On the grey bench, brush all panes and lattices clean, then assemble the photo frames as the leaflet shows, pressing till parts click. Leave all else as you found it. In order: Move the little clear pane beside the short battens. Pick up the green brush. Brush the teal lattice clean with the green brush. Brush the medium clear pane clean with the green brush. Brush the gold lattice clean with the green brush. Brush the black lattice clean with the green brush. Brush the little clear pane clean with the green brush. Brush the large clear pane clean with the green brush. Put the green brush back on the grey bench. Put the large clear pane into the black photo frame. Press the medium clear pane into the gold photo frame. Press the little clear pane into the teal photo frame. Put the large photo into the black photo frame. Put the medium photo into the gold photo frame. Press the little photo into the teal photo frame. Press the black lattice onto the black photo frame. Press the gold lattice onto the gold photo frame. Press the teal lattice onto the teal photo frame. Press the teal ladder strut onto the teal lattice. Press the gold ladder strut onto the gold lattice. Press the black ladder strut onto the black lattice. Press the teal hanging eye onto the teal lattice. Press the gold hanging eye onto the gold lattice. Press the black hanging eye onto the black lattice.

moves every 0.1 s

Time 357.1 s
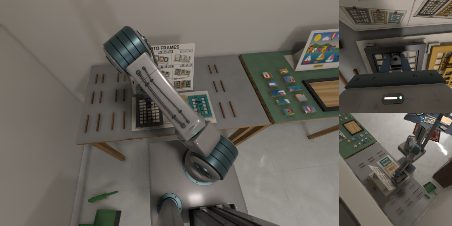C561 R461691379500600501599500512027e470560330 E494562

R501504499500501500516
hold
hold
R500500500
R500498500
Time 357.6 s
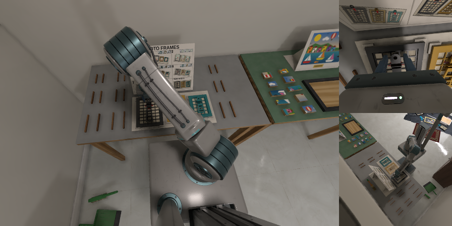C561 R462692379500600501599500511043e470561331 E494562

R500488500
R500477500
R500470500
R500471500
R500482500
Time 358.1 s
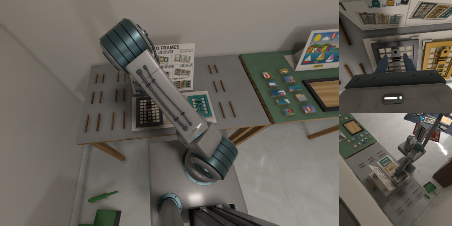C561 R461680379500600501599500511043e472553326 E494562

hold
R500500500
hold
R500496499500500501540
R501479495500500501540
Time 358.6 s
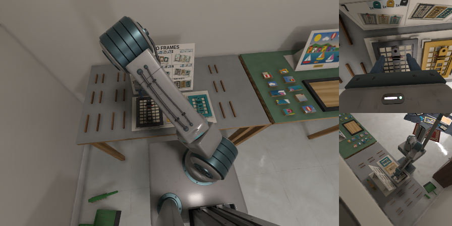C561 R462679379500600500599500511076e473552325 E494562

R501459491500500500540e507474476
R501448488500500500527e509469468
R501447488
R502448488
R502451489
